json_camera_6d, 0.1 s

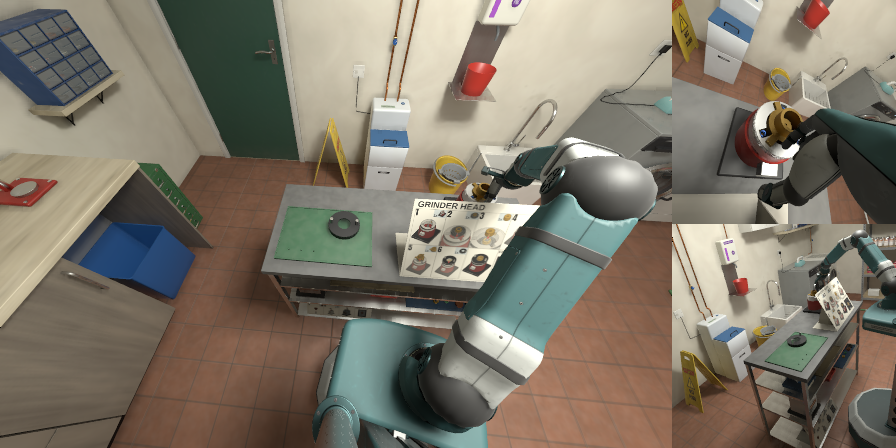R 538 -83 805, -11 69 72, 55 -56 62, 38, tips 15 10 124, 15 83 125, 6 44 74. Base. Camera 796, 0 -57 -82
{"arm": {"position": [0.538, -0.083, 0.805], "rotation": [-0.827, -0.463, 0.318, 0.551, -0.556, 0.622], "gripper": 0.038, "thumb": [0.015, 0.010, 0.124], "index": [0.015, 0.083, 0.125], "middle": [0.006, 0.044, 0.074]}, "base": [0.000, 0.000, 0.000]}

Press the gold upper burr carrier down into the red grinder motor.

{"arm": {"position": [0.534, -0.077, 0.817], "rotation": [-0.833, -0.457, 0.312, 0.541, -0.557, 0.630], "gripper": 0.038, "thumb": [0.015, 0.010, 0.124], "index": [0.015, 0.084, 0.125], "middle": [0.006, 0.044, 0.074]}, "base": [0.000, 0.000, 0.001]}
